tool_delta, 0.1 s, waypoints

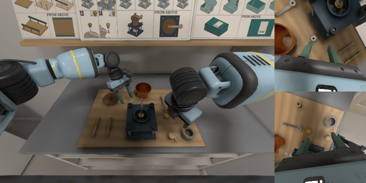R 168 364 206, 23 96 13, 51 0 -86, 72. L -57 401 339, 31 90 -31, -71 0 -71, 52. Base. Head 0 46. Camera 1350, 0 72 70, 100 0 0

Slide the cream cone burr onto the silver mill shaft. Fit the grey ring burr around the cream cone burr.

R525549545499507500500 L515471535500500502500 B500500500 E500499
